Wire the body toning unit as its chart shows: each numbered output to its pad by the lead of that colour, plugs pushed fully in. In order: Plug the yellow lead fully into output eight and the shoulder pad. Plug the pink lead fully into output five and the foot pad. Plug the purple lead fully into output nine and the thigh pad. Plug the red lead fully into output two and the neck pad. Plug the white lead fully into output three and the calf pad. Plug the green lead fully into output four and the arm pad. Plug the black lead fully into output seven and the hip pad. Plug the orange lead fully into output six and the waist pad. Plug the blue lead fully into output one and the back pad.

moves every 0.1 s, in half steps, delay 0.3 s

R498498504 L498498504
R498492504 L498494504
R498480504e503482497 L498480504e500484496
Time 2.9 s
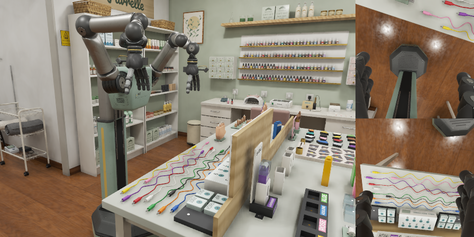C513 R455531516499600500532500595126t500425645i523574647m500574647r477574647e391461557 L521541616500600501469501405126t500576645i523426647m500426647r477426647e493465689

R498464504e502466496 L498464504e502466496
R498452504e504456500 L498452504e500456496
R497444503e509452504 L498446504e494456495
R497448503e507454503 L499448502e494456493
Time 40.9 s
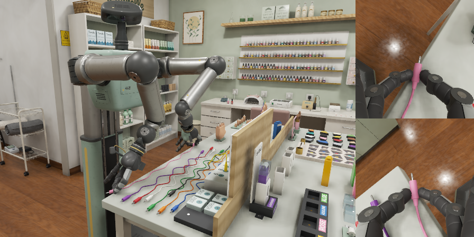C513 R444616456451573451454526585007t500487644i523591639m500512646r477589639e478507451 L523616587521573565597474498008t500516644i523409638m500490645r477406636e544506560

R497516501494506517500 L497514503520494505500e488542483
Re503526503
hold
L497510503498498504500
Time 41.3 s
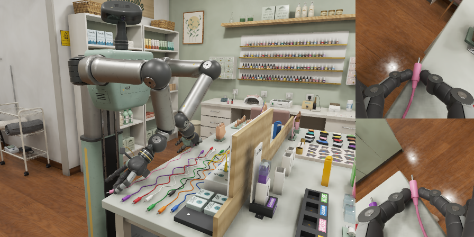C513 R445617456436556448453526585007t500486644i523593637m500512647r477587641e483513460 L523616586518557580596474497008t500516644i523406637m500490646r477411640e537513550

R494512499504502500500
L498510504
hold
Rt500511496i500501499m500484493r500501499 Lt500488496m500515493r500494496
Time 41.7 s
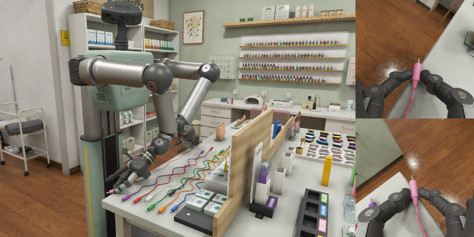C513 R445617457435555447453526584007t500486644i523594637m500511647r477587641e483514460 L523616586517555582597474497008t500516644i523406636m500490646r477411640e537514550

Rt500519492m500473485r500499500 Lt500481493m500524487r500495496
R496504498t500520491i500499500m500473484r500498501 L499500502i500501500m500524487r500496497
R498490499m500472484r500497502 L503482499t500480492i500501501m500524486r500499499e505474504
R510470493t500520490i500501500m500471483r500497502e500460500 L515458487497498503500t500480491i500501501m500526485r500503502e501442503
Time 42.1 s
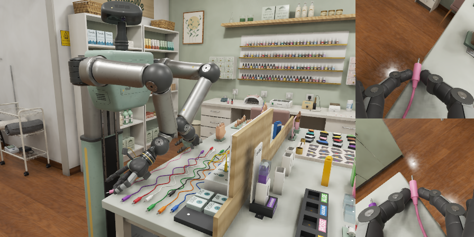C513 R445617457435555447454526585006t500486644i523593637m500511646r477587640e483514460 L523616586517555582597474497007t500516644i523406636m500491645r477410639e537514550

R525450485503500499500t500520490i500501499m500470482r500496502e500436504 L529438469493498501500t500480491i500505503m500527484r500505503e492418498
R537450482508498493500t500521490i500501499m500469481r500496502e491424496 L534440445484498501500t500486494i500504503m500521489r500506504e488402501
R545464479514496484500t500522489i500498501m500468480r500496502e478426477 L526454424473496501500t500489496m500516493r500506504e494410517
R548476478518496480500i500495503r500496502e466432464 L518462412465496499500r500506503e500424529
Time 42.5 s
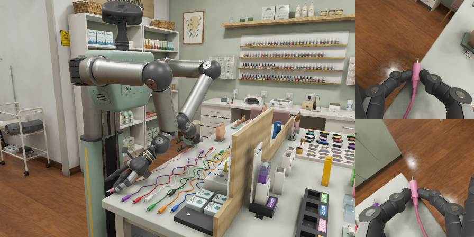C513 R446613455435556449454525585005t500487644i523590639m500510646r477584642e483506460 L526610584516557581597475498006t500514644i523407637m500491645r477408638e537502550

R546484481522496477500i500495503m500467479 L516466408462496500500i500499499r500504502
R543486482522494477500t500523488i500495503m500466478 L516466408462496500500
R543486482522494477500i500496502r500498501 L515466410462494500500m500517492r500503502
R543488482520494476500m500465477e442468445 L515466410461494500500i500502501r500504502
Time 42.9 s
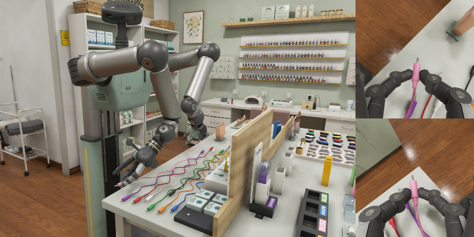C513 R457606451443568454454520587005t500487644i523587641m500510646r477580644e476491452 L531601567514573567597476506006t500515645i523411640m500491646r477416643e537485556

R543488482520494476500i500497501 L516468413462496500500i500504502r500503501e511476543
R543488482522494475500e435480446 L517468411463496499500r500501500
R543488482522494477500i500497501e430496442 L514468412463494499500i500504502r500501500
R543488482522494477500i500496502e425510439 L514468412461494500500i500504502r500502501
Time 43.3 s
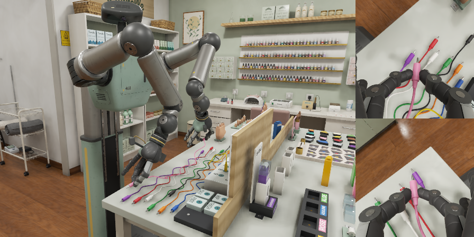C513 R467604447458583464453515587005t500487644i523583643m500510646r477578645e464483441 L535594546511589544597480516006t500515645i523412641m500491646r477419644e538476565

R541488482520494476500e425518444 L515468414462496500500
R541488482520496476500e427520449 L516468413462496500500i500504502
R541490482522496475500e429530454 L515468410461496500500
R543490482522494475500e428538456 L515470410461494500500t500487495i500503501m500519491
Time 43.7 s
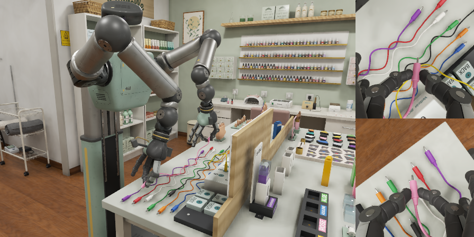C513 R476602443473593476452509587005t500487644i523580644m500510646r477578645e452482432 L538588528510597522596484524006t500515645i523416643m500491646r477421645e539474571

R543488482520494476500e435540464 L514472412462496500500
R541488482520494476500e443540472 L516472413462496500500i500502501
R543490482522494477500e448532479 L517474411462496500500t500485493m500522488
R542490484522496477500e458526485 L516476406462496500500t500482492m500526486
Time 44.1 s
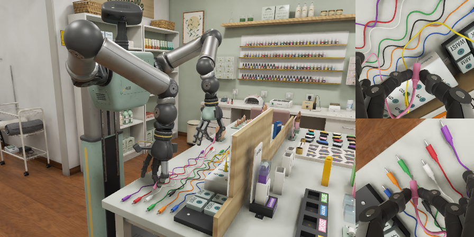C513 R487600439493599492449503586005t500487644i523578645m500510646r477578645e432490420 L542581505510599491595493531006t500515645i523421645m500491646r477422645e542474577

R543488482521496474500e463520490 L517482405462496500500t500480490m500529483
R543490482520494476500e467518489 L516488402467496500500t500478489m500532480
R543490482522494477500 L515496399471496500500t500476487m500535477
R545492483522494475500 L515508404474496499500
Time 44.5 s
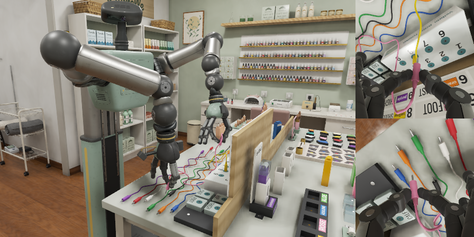C513 R497598435511599508446499584005t500487644i523578645m500510646r477578645e421496416 L545576484510593465594502534006t500514645i523422645m500491646r477422645e544479577

R543492482522494475500 L513524418478498499500
R543490482520494476500 L508542444485498500500
R544492485520496476500 L502558477
R536502488518496480500 L500564500e503544484
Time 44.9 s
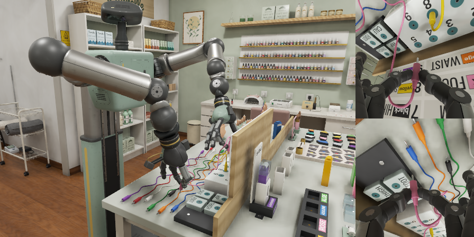C513 R507596431527593525442495581005t500487644i523578645m500510646r477578645e416501414 L549576462512584447593510536005t500514644i523422645m500491646r477422645e544488568

R523516493511498485500 L498556505t500482492i500501500m500527484r500501500e501534487
R510516498506498492500 L497536503t500488495i500502501m500519490r500503501e500524491
R502508501 L498516504498500499500t500490496m500517492r500502500e500514496
Rt500524487 Lr500500499
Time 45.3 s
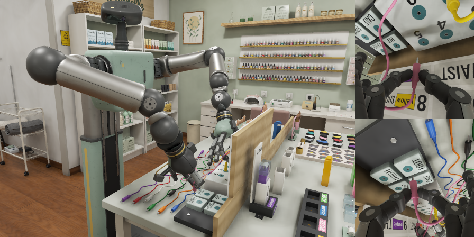C513 R516596427540583538438493578005t500487644i523578645m500510646r477578645e416506414 L550588456512582444593511536005t500514644i523422645m500491646r477422645e545497565

Li500500499r500499499
hold
hold
hold
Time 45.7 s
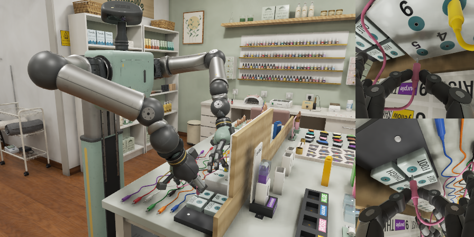C513 R516598427541582540438493578005t500488644i523578645m500510646r477578645e417507414 L550592456512581443593511536006t500514645i523424646m500491646r477425645e545498564

L500498504
hold
hold
L498498504
hold
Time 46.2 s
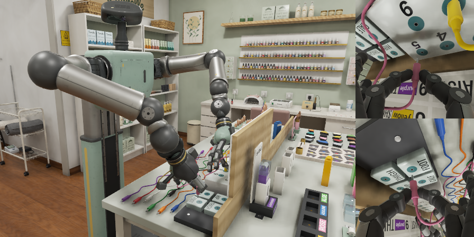C513 R516598427541582540438493578005t500488644i523578645m500510646r477578645e417507414 L550592456512581443593511536006t500514645i523424645m500491646r477424645e545498565

R498500504 L498500504
R500510504499500502500 L501508503502500496500
R502518505 L504516502502500495500
R506516507499500502500 L504516500502500495500
R506510507 L505512498
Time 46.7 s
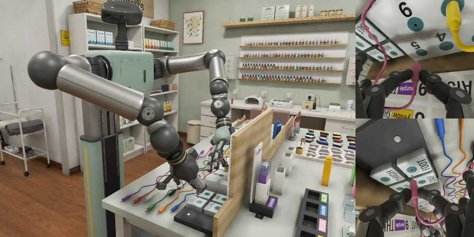C513 R516599427541582540438493578005t500488644i523578645m500510646r477578645e417507414 L550593456513581443593510536006t500514645i523424645m500491646r477424645e545498564

R505508509 L502510496
R505506509 L502506496
R504502506 L501502498
R500500504 L499502502
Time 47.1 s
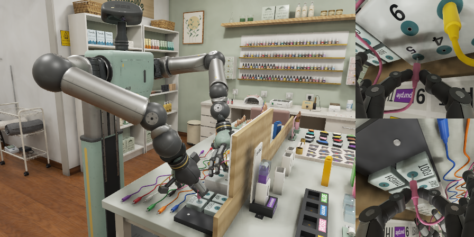C513 R518603428540583540438493578005t500488644i523578645m500510646r477578645e420509414 L551596455515582445593507536006t500514645i523424645m500491646r477424645e544500562

R498504504 L498504504
R497508501 L500508504
R497512501 L502512505
R497514501 L502512505t500486494i500499500m500520490r500499500
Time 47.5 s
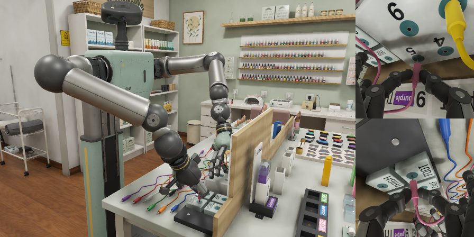C513 R518603429540582540438493578005t500488644i523578645m500510646r477578645e420509414 L552597455515582444593507536006t500514645i523424645m500491646r477424645e544501561

L502510505t500483492m500523487
Lt500481491m500527485r500499500
Lt500479489m500530482
Lt500477488m500533479
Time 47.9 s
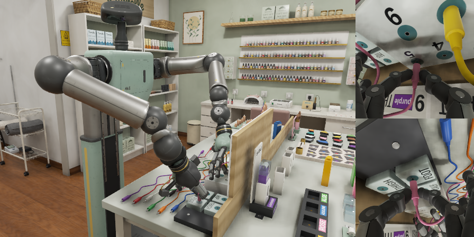C513 R518605428541582540438493578005t500488644i523578645m500510646r477578645e421510414 L552598455515582444593507536006t500514644i523423645m500491646r477423645e544502561

L501506503t500476487m500534478
R497510501 L501510503
R497516501 L500514504
R497518503 L500516504
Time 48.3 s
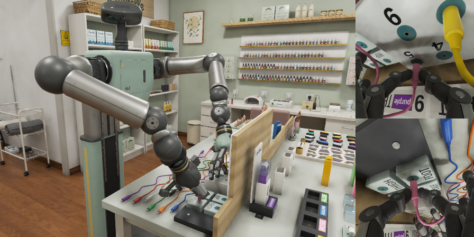C513 R518605428541582540438493578005t500488644i523578645m500510646r477578645e421510414 L552598455515582444593508536005t500513644i523422645m500491645r477422645e544502561

R495520502 L500518504
R496520500 L500518504
hold
hold
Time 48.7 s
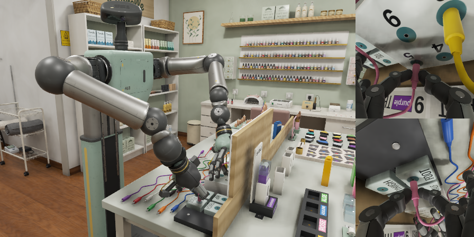C513 R518605429541582540438493578004t500488643i523578645m500511646r477578645e421511414 L552599455515581444593507536005t500513644i523422645m500491645r477422645e544503561

R497512501t500522488i500501499m500465478 L500510504i500499500m500534479r500499500
R498504504t500515493i500508496m500474486r500507496 L498504504t500484493i500492496m500525487r500492497
R498496504t500503499i500515491m500492496r500518489 L498494504t500496499i500486492m500507497r500486492
R498486504t500495501i500518489m500503500 L498484504t500503501i500482489m500495501r500483489
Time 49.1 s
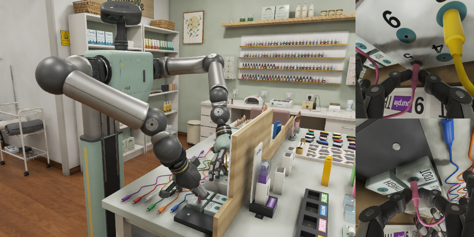C513 R518605428541582540438493578004t500488643i523578645m500511646r477578645e421511414 L552599455515581444593507536005t500513644i523422645m500490645r477422645e544503561

R500478504t500494502i500516489m500504501r500516490e502484501 L498476504t500504501i500485491m500494501r500487491e498482499
R500472504t500495501i500513490m500504500r500510493 L498470504i500489492m500494501r500487490
R498480505i500508494m500504500r500508494 L496480505t500503500i500492494r500492494
Rt500499500m500501500 L498492504t500501500m500499500r500494495
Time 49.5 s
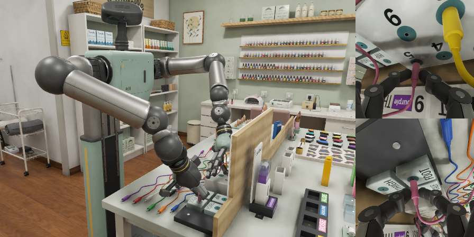C513 R518604428540583540438492578009t500486644i523592637m500513646r477593636e420510414 L552598455515582445593508536010t500515645i523408637m500488646r477408637e544502562

hold
Rt500502500m500499500 Lt500498500m500503500r500499499
Rt500505500m500495500 Lt500495500m500506500
hold
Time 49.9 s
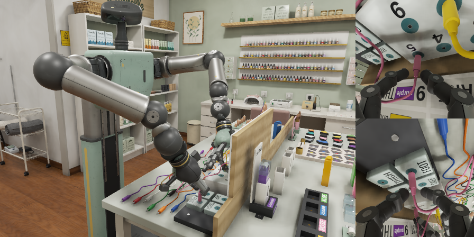C513 R518601429540582540438493578016t500482645i523603629m500516646r477602630e420508414 L552594456515582444593507536016t500518645i523398629m500484647r477398630e544499562

R498496504t500505500m500495500 Lt500495500m500506500
Rt500505500m500495500 Lt500495500m500506500
Rt500505500m500495500 Lt500495500m500506500
Rt500505500m500495500 Lt500499500m500502499
